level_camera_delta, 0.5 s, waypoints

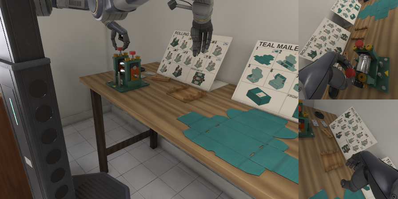R 184 164 832, 0 100 0, 27 0 96, 44, tips 15 17 124, 22 76 126, 4 76 126, -13 76 121, -27 78 109. L -159 211 1162, -1 100 -1, -99 0 14, 24, tips 16 -27 124, 24 -66 126, 6 -66 125, -10 -42 56, -22 -42 51. Base. Camera 411, 0 41 91, 100 0 0

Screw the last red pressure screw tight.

R500500501t500500500i500501500m500500500l500500500 L501500500500605500485t500486496i499507498m500507498r500500500l500500500 B500500500
